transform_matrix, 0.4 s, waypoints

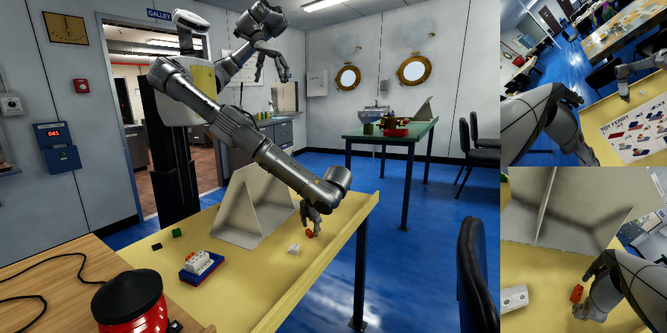R 606 -275 32, -2 3 -100, -59 81 3, 30, tips 13 19 134, 16 83 135, 7 47 80, -11 43 71. L 433 -42 542, -9 5 -99, -97 21 10, 104, tips 9 10 133, 25 -112 135, 6 -113 135, -11 -113 131. Base. Camera 683 -1054 477, -32 91 -27, 95 31 -8
right matrix: -0.808 -0.589 -0.024 0.606 -0.589 0.807 0.026 -0.275 0.004 0.035 -0.999 0.032; gripper: 0.030; thumb: 0.013 0.019 0.134; index: 0.016 0.083 0.135; middle: 0.007 0.047 0.080; ring: -0.011 0.043 0.071
left matrix: -0.216 -0.972 -0.093 0.433 -0.976 0.212 0.050 -0.042 -0.029 0.101 -0.994 0.542; gripper: 0.104; thumb: 0.009 0.010 0.133; index: 0.025 -0.112 0.135; middle: 0.006 -0.113 0.135; ring: -0.011 -0.113 0.131
base: 0.000 0.000 0.000

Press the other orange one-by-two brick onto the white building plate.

right matrix: -0.808 -0.589 -0.020 0.607 -0.590 0.807 0.024 -0.275 0.002 0.031 -1.000 0.022; thumb: 0.013 0.018 0.134; index: 0.016 0.082 0.135; ring: -0.011 0.044 0.070
left matrix: -0.216 -0.972 -0.093 0.432 -0.976 0.212 0.049 -0.042 -0.028 0.101 -0.994 0.542
